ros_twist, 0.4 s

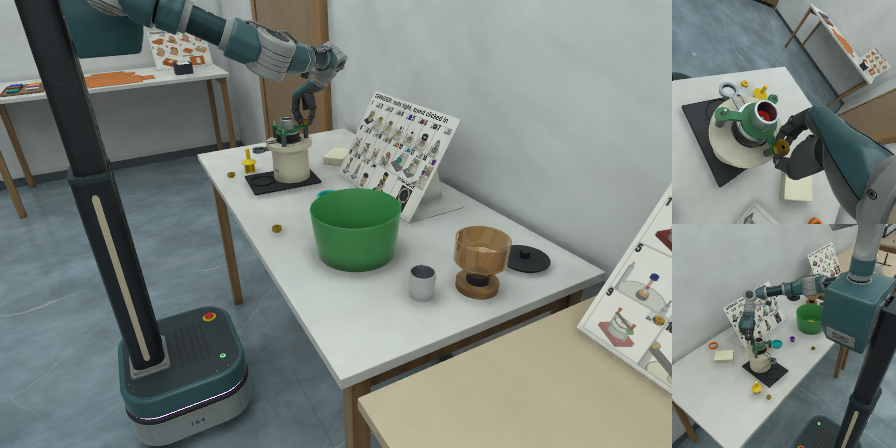R 545 51 937, 0 -1 -100, -47 88 -1, 18, tips 15 31 124, 24 65 125, 6 64 125, -10 40 63, -21 40 57. Base. Camera 29 -1288 1333, 36 80 -48, 90 -43 -4

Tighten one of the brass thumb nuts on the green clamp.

twist: {linear: {x: -0.003, y: 0.001, z: 0.000}, angular: {x: -0.02, y: -0.03, z: -1.64}}
gripper: {position: 0.003}
thumb: {thumb_x: 0.000, thumb_y: 0.003, thumb_z: 0.000}
index: {index_x: -0.001, index_y: -0.003, index_z: 0.000}
middle: {middle_x: 0.000, middle_y: -0.007, middle_z: 0.000}
ring: {ring_x: 0.000, ring_y: 0.000, ring_z: -0.007}
little: {little_x: 0.000, little_y: 0.000, little_z: -0.007}
cmd_vel: {linear: {x: 0.000, y: 0.000}, angular: {z: 0.000}}
